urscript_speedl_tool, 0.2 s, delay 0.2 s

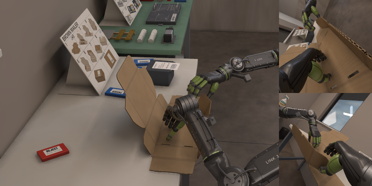R 205 866 1628, -55 74 -39, -59 -67 -45, 51, tips 15 13 125, 21 79 125, 4 79 125, -13 80 122, -28 81 109. L 86 907 1453, -40 91 13, -22 5 -97, 55, tips 10 -13 124, 19 -83 125, 4 -84 125, -13 -85 121, -28 -87 109. Base. Camera 1724, -2 45 89, 100 4 0

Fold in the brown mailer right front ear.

speedl(in_tool([0.048, 0.084, 0.058, 0.27, 0.32, -0.48]), a=5) # right
rq_move(123) # right
set_thumb([0.000, 0.000, 0.000]) # right
set_index([0.000, 0.000, 0.000]) # right
set_middle([0.000, 0.000, 0.000]) # right
set_ring([0.000, 0.000, 0.000]) # right
set_little([0.000, 0.000, 0.000]) # right
speedl(in_tool([0.000, 0.000, 0.000, 0.00, 0.00, 0.00]), a=5) # left
rq_move(100) # left
set_thumb([0.000, 0.000, 0.000]) # left
set_index([0.000, 0.000, 0.000]) # left
set_middle([0.000, 0.000, 0.000]) # left
set_ring([0.000, 0.000, 0.000]) # left
set_little([0.000, 0.000, 0.000]) # left
set_base([0.000, 0.000, 0.00])
